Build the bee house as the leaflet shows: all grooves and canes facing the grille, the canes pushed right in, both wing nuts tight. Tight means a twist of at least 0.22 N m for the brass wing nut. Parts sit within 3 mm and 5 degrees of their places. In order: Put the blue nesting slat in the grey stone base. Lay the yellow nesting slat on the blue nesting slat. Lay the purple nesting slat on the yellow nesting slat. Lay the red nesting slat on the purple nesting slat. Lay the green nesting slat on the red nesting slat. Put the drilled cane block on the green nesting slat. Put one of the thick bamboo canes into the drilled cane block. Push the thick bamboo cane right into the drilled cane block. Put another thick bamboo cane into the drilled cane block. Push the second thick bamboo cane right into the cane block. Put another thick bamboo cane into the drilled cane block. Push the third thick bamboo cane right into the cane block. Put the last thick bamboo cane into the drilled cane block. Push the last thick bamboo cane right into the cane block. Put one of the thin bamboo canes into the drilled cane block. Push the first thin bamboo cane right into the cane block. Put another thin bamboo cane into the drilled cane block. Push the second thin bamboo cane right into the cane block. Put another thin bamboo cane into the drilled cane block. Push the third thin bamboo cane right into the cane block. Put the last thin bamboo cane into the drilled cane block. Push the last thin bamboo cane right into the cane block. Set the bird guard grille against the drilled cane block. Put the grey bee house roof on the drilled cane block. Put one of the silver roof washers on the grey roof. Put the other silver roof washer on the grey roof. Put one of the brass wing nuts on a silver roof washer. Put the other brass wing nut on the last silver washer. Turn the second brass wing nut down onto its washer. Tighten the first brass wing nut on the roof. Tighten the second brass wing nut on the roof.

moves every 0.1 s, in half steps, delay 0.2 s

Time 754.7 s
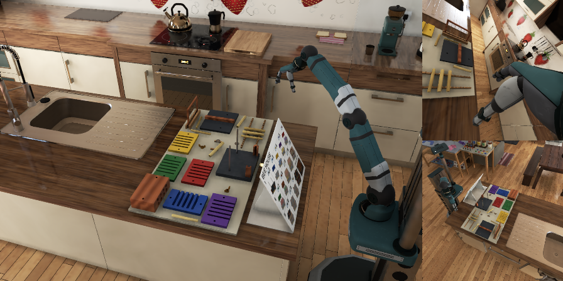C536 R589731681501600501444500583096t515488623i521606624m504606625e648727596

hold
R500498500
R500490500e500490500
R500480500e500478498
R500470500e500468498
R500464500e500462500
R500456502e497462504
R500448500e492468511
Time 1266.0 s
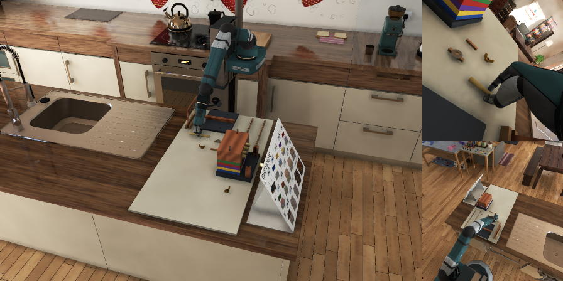C536 R478798675494600502464500407004t515533624i516560625m506544568e519692765

hold
hold
R500494500
R500484500
R500472500t500499500m500500502
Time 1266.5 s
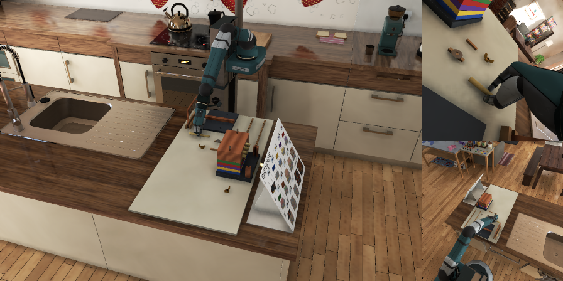C536 R478798675494600502464500407005t515533624i516560625m506544568e519692765

R502468500i499502500m500499503
R500472500m500499505
R500480500
R500490500t501500500
Rm500501502
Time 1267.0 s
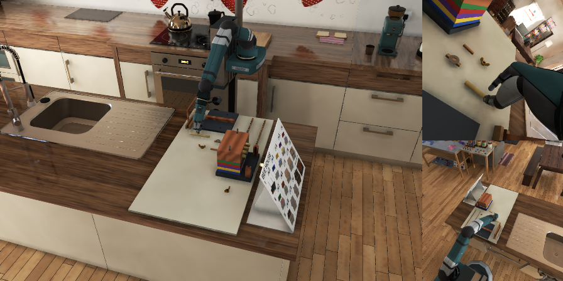C536 R479792675493600502464500407006t514531624i515562625m507543571e520688767

hold
hold
Rt500498501i500503501
Rt500489502i499513503
Rt500475502i499526502
Rt500468500i499531499
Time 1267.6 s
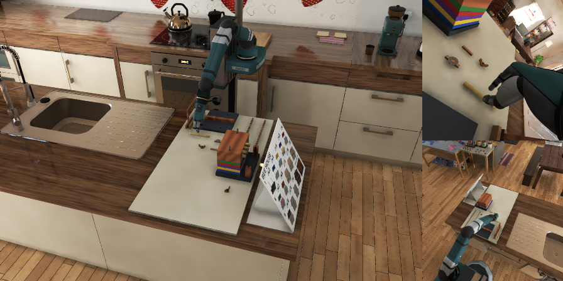C536 R479790675494600502464500407008t515531624i515563625m507544574e521688768

Rt500469497i501529496
Rt500479496
hold
Rt500496499
hold
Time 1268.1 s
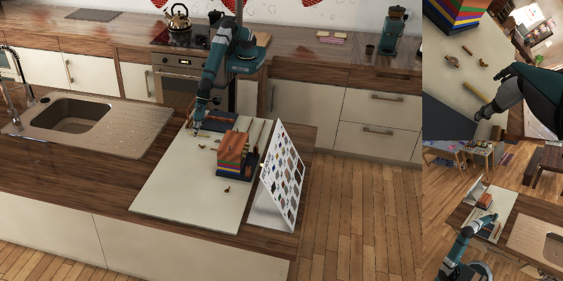C536 R479790675494600502464500407063t515495625i515601625m507544574e521688768

R502502500502498500500t500515502i500486502
R506510499502496502500t501517500i500483498
R510518497502494502500t500514498i500486496
R513522496502494502500t500508493i500488485
R513518496500494502500t500510486i500489485
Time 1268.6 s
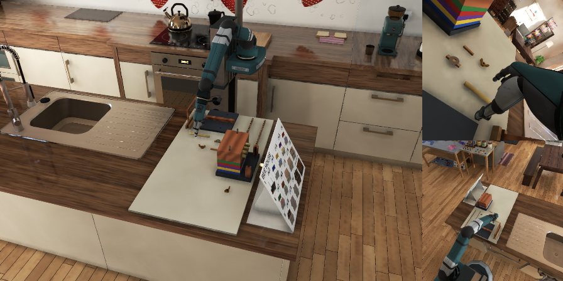C536 R479791675493600503466500406053t515500625i515592625m507544574e521688767

R508508499500496502500t501510485i501490489
Rt501511489i501490496
Rt501511495i501494499
Rt501510499i501495500
Rt501508500i501495500
